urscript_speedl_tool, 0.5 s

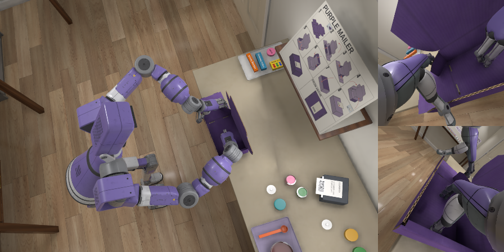R -37 1582 470, 9 99 4, -27 -2 96, 85, tips 15 -4 124, 24 96 126, 6 96 125, -10 40 66. L -112 1549 633, -4 100 -2, -89 -5 -45, 96, tips 15 36 107, 21 -130 106, 4 -130 108, -13 -131 104. Base. Camera 1599, -15 93 34, 99 15 0

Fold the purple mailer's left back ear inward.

speedl(in_tool([0.000, 0.000, 0.001, 0.00, 0.00, 0.00]), a=5) # right
rq_move(34) # right
set_thumb([0.000, 0.000, 0.000]) # right
set_index([0.000, 0.002, -0.001]) # right
set_middle([0.000, 0.000, 0.000]) # right
set_ring([0.000, 0.000, 0.000]) # right
speedl(in_tool([0.098, 0.033, 0.002, -0.01, 0.00, -0.02]), a=5) # left
rq_move(0) # left
set_thumb([0.000, 0.002, -0.001]) # left
set_index([0.000, 0.000, 0.000]) # left
set_middle([0.000, 0.000, 0.000]) # left
set_ring([0.000, 0.000, 0.000]) # left
set_base([0.000, 0.000, 0.000])
